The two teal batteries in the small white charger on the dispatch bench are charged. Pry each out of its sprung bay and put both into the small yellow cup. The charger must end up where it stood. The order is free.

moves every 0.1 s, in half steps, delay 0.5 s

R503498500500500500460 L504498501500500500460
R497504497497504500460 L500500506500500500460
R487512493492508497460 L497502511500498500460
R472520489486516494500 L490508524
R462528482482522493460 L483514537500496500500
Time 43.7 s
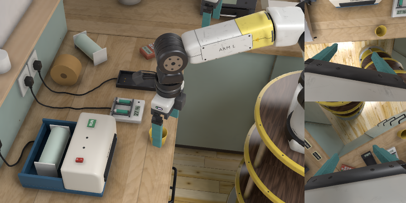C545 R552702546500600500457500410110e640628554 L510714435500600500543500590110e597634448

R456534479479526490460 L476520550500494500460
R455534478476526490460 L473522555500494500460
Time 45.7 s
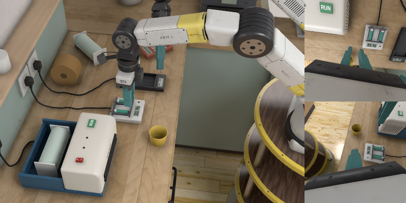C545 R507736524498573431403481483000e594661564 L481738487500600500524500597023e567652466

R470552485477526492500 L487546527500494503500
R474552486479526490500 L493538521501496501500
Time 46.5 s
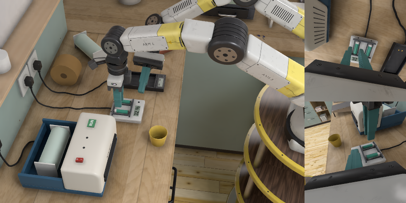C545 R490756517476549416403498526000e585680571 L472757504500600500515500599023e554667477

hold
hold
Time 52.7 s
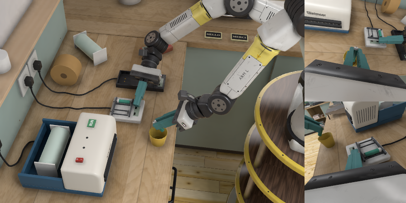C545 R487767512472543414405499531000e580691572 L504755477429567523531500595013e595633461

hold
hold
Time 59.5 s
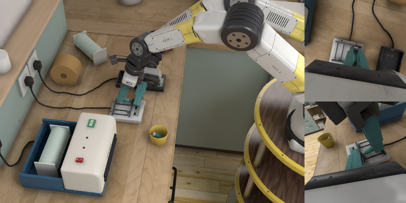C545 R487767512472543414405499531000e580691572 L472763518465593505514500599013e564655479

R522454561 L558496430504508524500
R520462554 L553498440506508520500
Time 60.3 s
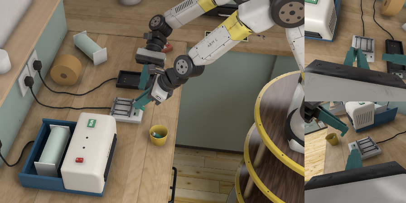C545 R492757526472545415405500531000e587682578 L489752496438577516523499597013e590634477

L520496477501502507500
L510498490500502503500
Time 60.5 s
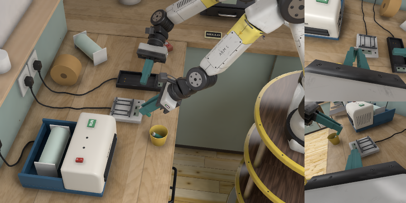C545 R493755530472545415405500531000e588680580 L494751489432571519526499596013e594633478

hold
hold
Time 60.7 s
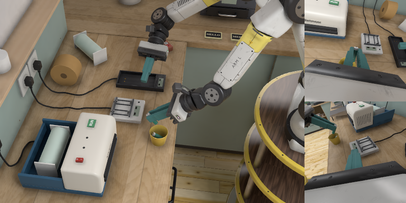C545 R493754531473545415405500531000e589680580 L500751480426563523529500596013e595632475

hold
hold
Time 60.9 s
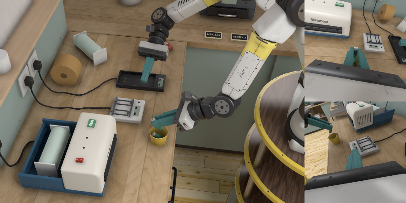C545 R493754531473545415405500531000e589680580 L504751476423558525531500595013e594632472

L500512503
L500526503501500501500
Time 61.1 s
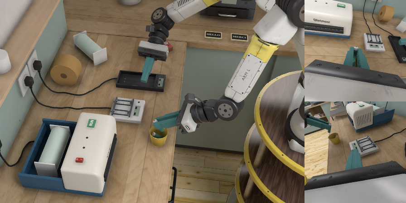C545 R493754531473545415405500531000e589680580 L505751474422558525531500595013e594632471

L500536500
L501538499
L503532500
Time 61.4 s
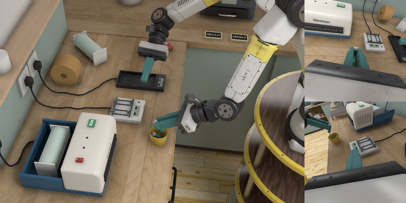C545 R493754531473545415405500531000e589680580 L505751474422558525531500595013e594632471

L503524500500500500510
L503512500500500500506
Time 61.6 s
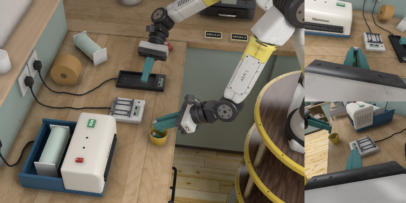C545 R493754531473545415405500531000e589680580 L504753475422558526531500595013e593633472

hold
hold
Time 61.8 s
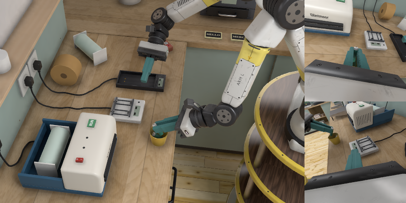C545 R493754531473545415405500531000e589680580 L504757474422557526531500595013e588636474

hold
hold
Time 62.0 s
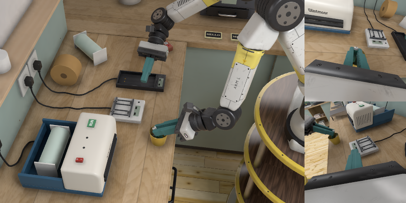C545 R493754531473545415405500531000e589680580 L504760474422557526531500595013e583639476

hold
hold
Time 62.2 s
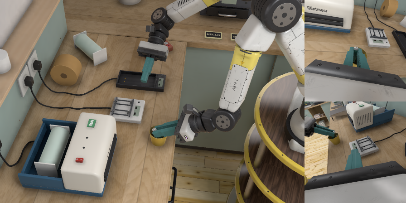C545 R493754531473545415405500531000e589680580 L504761475422557526531500595022e581640477

hold
hold
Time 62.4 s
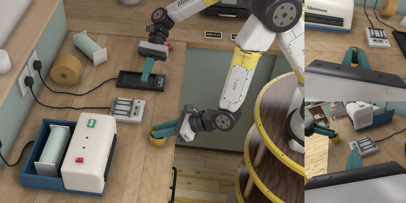C545 R493754531473545415405500531000e589680580 L504761474422557526531500595019e581640477

L501498501
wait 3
R503498500500500500540 L504486504
R503498500500500500540 L507472507499500499500
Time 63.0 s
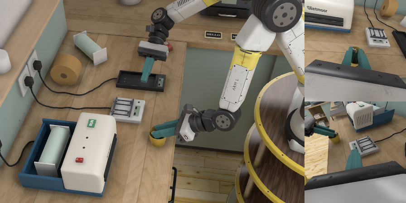C545 R493754531473545415405500531000e589680580 L504761474422557526531500595019e581640477

R503498500500500500540 L517456506497500494500
R503498500500500500540 L525446503497500489540
R503498500500500500540 L537444497494500480540
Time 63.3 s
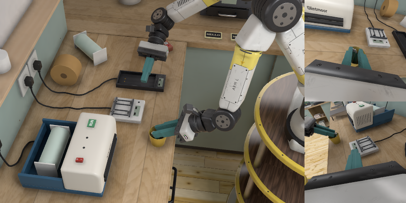C545 R493754531473545415405500531000e589680580 L504761475422557526531500595019e581640477

R503498500500500500540 L545450491493500473540
R503498500500500500540 L540462491493500476540
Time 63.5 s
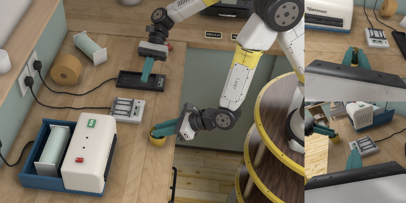C545 R493754531473545415405500531000e589680580 L504760475422557526531500595019e582639476

R501498501501500501540 L527476490493500484540
R501500501500500500522 L521484496496502487540
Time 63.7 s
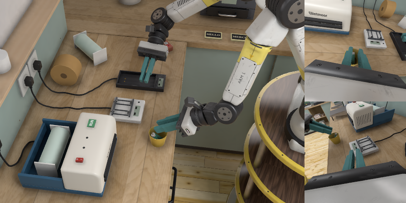C545 R493754531473545415405500531018e589680580 L506755476424560525531500595019e589635474

R503498500500500500500 L521484496497500489540
L518484493496500490540
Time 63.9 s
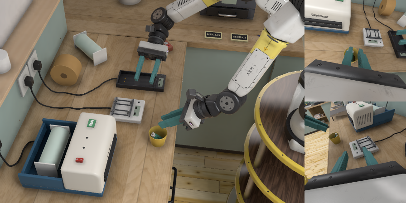C545 R493754531473545415405500531058e589680580 L510749475429567524531499595019e601629468

L516486496497500492540
L513490496497500492537
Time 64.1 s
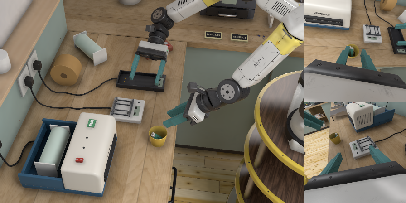C545 R493754531473545415405500530098e588680580 L514745474435573522531499595048e612627461

L510494496
L506498497
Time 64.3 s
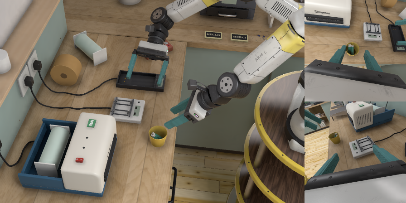C545 R493754531473545415405500530110e588680580 L516743474438576521532499595059e616626459

hold
hold
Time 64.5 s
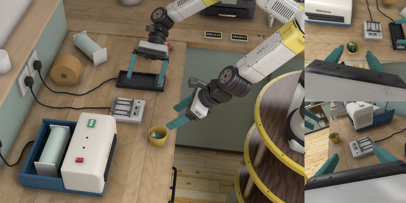C545 R493754531473545415405500530110e588680580 L518742473441578520532500595084e620626457

hold
hold
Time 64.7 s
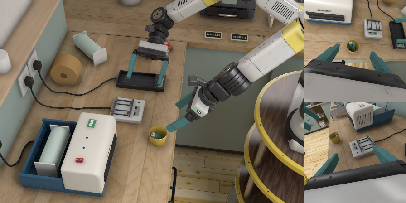C545 R493754531473545415405500530110e588680580 L518741472443580519532500595099e621625456

hold
hold
